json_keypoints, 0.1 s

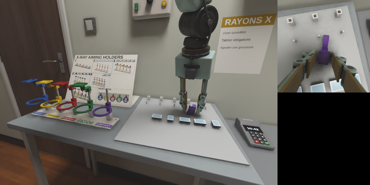R 705 -461 42, 27 -7 -96, -29 -96 -1, 46. Camera 136 -400 284, 90 30 -31, 31 -95 -1
{"arm": {"points": [673.1, -452.6, 157.5, 714.8, -429.8, 42.5, 695.8, -493.2, 42.0]}}

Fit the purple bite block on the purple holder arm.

{"arm": {"points": [675.3, -453.4, 151.7, 717.5, -431.1, 36.7, 698.6, -494.4, 36.5]}}
